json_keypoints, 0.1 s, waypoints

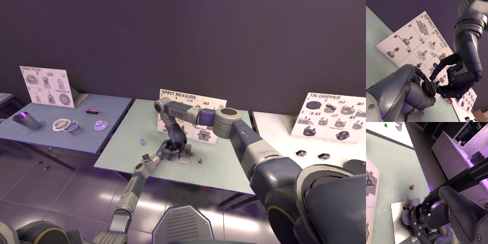R 464 -48 128, 0 1 -100, -89 -47 0, 20, tips 15 28 124, 24 63 126, 6 64 125, -10 43 56, -22 42 50. L 465 -44 96, -1 -100 0, -100 1 0, 28, tips 15 -17 124, 15 -75 125, 7 -45 62, -10 -43 56, -22 -42 50. Base. Head -9 50. Camera 110 -11 730, 64 -10 -76, -15 -99 0
{"right": {"points": [463.3, -49.2, 247.9, 481.3, -39.1, 128.0, 445.8, -57.7, 127.8], "thumb": [14.5, 28.3, 124.2], "index": [24.4, 62.8, 125.8], "middle": [5.7, 63.9, 125.0], "ring": [-10.2, 43.3, 55.8], "little": [-21.9, 41.8, 50.4]}, "left": {"points": [465.7, 76.4, 96.5, 440.6, -43.4, 96.1, 488.4, -43.9, 96.3], "thumb": [15.0, -17.1, 124.2], "index": [15.1, -74.5, 125.4], "middle": [6.6, -45.2, 62.4], "ring": [-10.1, -43.2, 55.7], "little": [-21.7, -42.0, 50.4]}, "base": [0.0, 0.0, 0.000], "head": [-0.151, 0.868]}

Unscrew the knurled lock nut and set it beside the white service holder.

{"right": {"points": [463.7, -48.5, 260.3, 475.2, -42.1, 140.4, 452.5, -53.7, 140.3], "thumb": [16.3, 40.4, 121.2], "index": [23.0, 55.7, 123.7], "middle": [5.6, 59.6, 123.5], "ring": [-10.3, 43.6, 55.6], "little": [-21.2, 41.0, 51.1]}, "left": {"points": [465.2, 76.9, 95.1, 448.4, -43.0, 95.8, 481.1, -43.1, 95.7], "thumb": [15.0, -34.5, 121.1], "index": [16.4, -57.5, 122.2], "middle": [6.6, -44.4, 62.9], "ring": [-10.2, -43.5, 55.6], "little": [-21.3, -42.0, 50.4]}, "base": [0.1, -0.6, 0.000], "head": [-0.153, 0.868]}
